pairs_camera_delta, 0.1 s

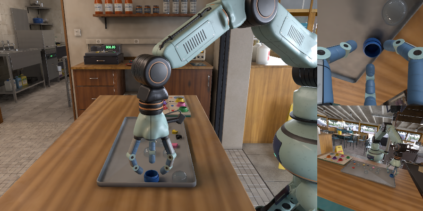R -18 158 642, 0 96 29, 0 29 -96, 52, tips 0 -34 147, 30 17 146, -29 17 146. Base. Camera 389, -1 -96 -30

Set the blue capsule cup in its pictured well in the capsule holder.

position x=-1 y=+14 z=+4 grip=-1 thumb thumb_x=+0 thumb_y=+0 thumb_z=+0 index index_x=-1 index_y=+0 index_z=+0 middle middle_x=+0 middle_y=+0 middle_z=+0 | base forward=+0 left=+0 turn_left=+0.0
